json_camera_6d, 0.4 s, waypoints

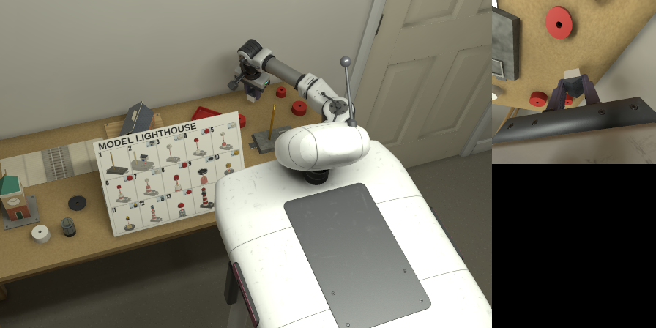R 25 -241 2038, 4 46 89, -83 -47 29, 30. Base. Camera 1548, 7 -60 -79
{"arm": {"position": [0.025, -0.241, 2.038], "rotation": [-0.552, 0.751, -0.362, -0.833, -0.474, 0.286], "gripper": 0.030}, "base": [0.000, 0.000, 0.000]}

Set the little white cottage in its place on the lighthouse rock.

{"arm": {"position": [0.040, -0.241, 2.016], "rotation": [-0.859, 0.478, -0.185, -0.501, -0.708, 0.498], "gripper": 0.020}, "base": [0.000, 0.000, 0.000]}
